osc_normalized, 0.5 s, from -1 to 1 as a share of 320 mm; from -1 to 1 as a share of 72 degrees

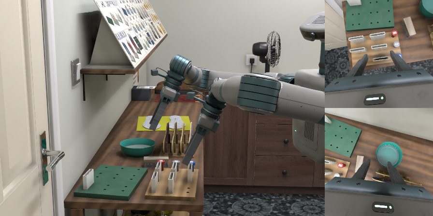R 634 -283 948, 42 -7 -91, -16 -99 0, 64. L 565 18 908, 41 -13 -90, -30 -95 0, 86. Base. Camera 931 1588 1446, -17 -96 -22, -98 18 -1

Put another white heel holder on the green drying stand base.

[0.000, 0.000, 0.000, 0.000, 0.000, 0.000, -0.01, -0.011, -0.002, -0.007, -0.005, -0.002, 0.007, -0.34, 0.000, 0.000, 0.000]
